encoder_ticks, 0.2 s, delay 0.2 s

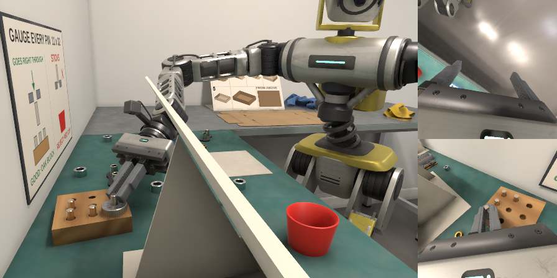R joints 80 36 -98 86 -153 31 67, 655 -109 860, 81 32 -50, 37 -93 0, 10. L joints 38 106 -31 112 105 -92 13, 303 463 960, 0 0 -100, 0 100 0, 110. Torso joints 331. Base. Camera 882 324 1096, -69 -67 -28, -70 71 3
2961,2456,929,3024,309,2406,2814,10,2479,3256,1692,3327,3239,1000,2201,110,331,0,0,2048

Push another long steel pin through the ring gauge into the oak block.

2961,2456,928,3021,312,2403,2812,50,2479,3256,1692,3327,3239,1000,2201,110,331,0,0,2048
